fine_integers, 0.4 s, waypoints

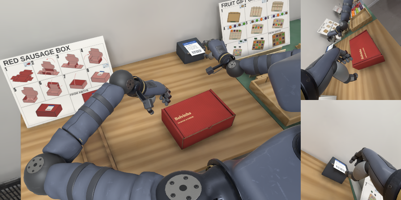R 769 -229 127, 76 1 -65, 65 0 76, 17, tips 15 24 125, 15 69 125, 6 43 74, -10 40 66, -21 39 60. L 487 118 165, 2 -9 -100, -29 95 -9, 49, tips 15 -15 124, 21 -79 125, 4 -79 125, -12 -80 122, -27 -82 109. Base. Camera -54 317 832, 65 -20 -74, -34 -94 -4
76885,-22882,12727,17069,17170,7914,1681,1510,2441,12450,1506,6917,12537,606,4326,7392,-1017,4018,6614,-2110,3892,5966,48679,11836,16519,-4581,30947,-1378,4928,1526,-1497,12391,2086,-7902,12511,396,-7948,12500,-1206,-7998,12196,-2711,-8174,10915,0,0,0

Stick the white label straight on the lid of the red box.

79350,-22799,8459,16526,16407,8470,1676,1491,2422,12467,1546,6842,12561,598,4338,7397,-1029,4027,6600,-2121,3916,5975,48741,11843,16474,-4582,30955,-1380,4965,1539,-1465,12394,2082,-7909,12508,396,-7985,12500,-1209,-7981,12194,-2710,-8180,10913,2,-1,-2
